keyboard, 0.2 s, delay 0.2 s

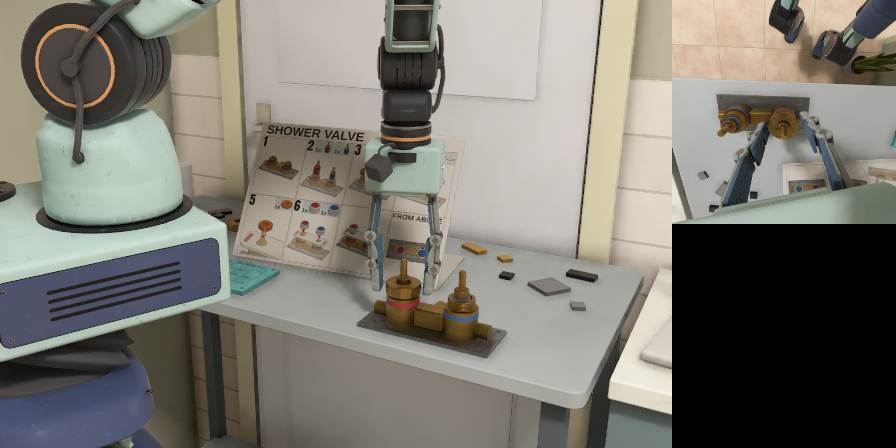R 86 378 919, 0 100 0, -97 0 23, 56. Base. Camera 450, 0 31 95, 100 1 0

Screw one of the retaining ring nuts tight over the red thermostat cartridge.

> x16
